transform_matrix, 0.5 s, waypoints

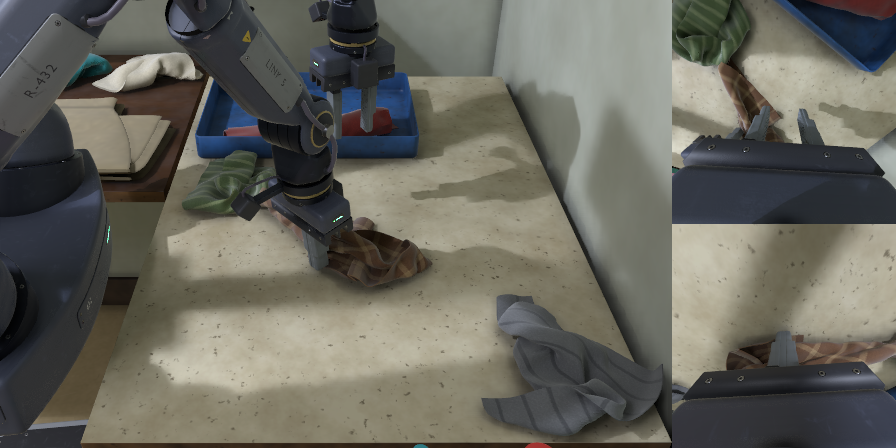R 458 22 17, 11 9 -99, -57 82 1, 0. L 523 182 132, 0 -1 -100, 94 35 -1, 40. Base. Camera 398 -712 611, 9 80 -59, 99 -11 0
right matrix: -0.817 -0.566 0.108 0.458 -0.560 0.824 0.086 0.022 -0.137 0.010 -0.990 0.017; gripper: 0.000
left matrix: -0.348 0.937 -0.005 0.523 0.937 0.348 -0.005 0.182 -0.003 -0.006 -1.000 0.132; gripper: 0.040
base: 0.000 0.000 0.000

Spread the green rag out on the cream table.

right matrix: -0.817 -0.566 0.108 0.459 -0.560 0.824 0.086 0.022 -0.137 0.010 -0.990 0.013; gripper: 0.004
left matrix: -0.349 0.937 -0.005 0.522 0.937 0.349 -0.005 0.182 -0.003 -0.006 -1.000 0.132
